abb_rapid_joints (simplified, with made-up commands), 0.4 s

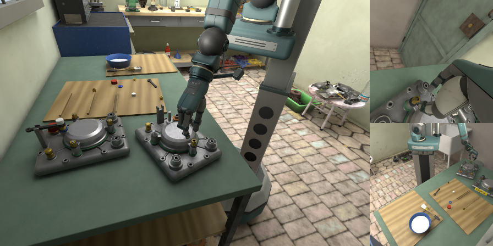R joints -89 47 110 -15 8, 47 563 916, -8 1 -100, 12 99 0, 12, tips 16 27 124, 15 67 125, 7 43 72. Torso joints 747. Base. Camera -133 946 1251, 38 -71 -59, -86 -50 6
MoveAbsJ [-89.3,47.0,110.3,-14.8,7.9], v10, fine, tool0;
g_MoveTo 12.4;
Set_thumb [15.6,27.3,124.1];
Set_index [15.3,66.7,125.3];
Set_middle [6.6,42.8,72.0];
Set_torso [747.3];
Set_base [0.0,0.0,0.0];

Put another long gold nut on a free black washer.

MoveAbsJ [-89.0,46.4,110.5,-14.3,7.7], v20, fine, tool0;
g_MoveTo 12.3;
Set_thumb [15.6,26.8,124.1];
Set_index [15.0,66.5,125.4];
Set_middle [6.1,43.7,74.5];
Set_base [-0.1,0.0,0.0];
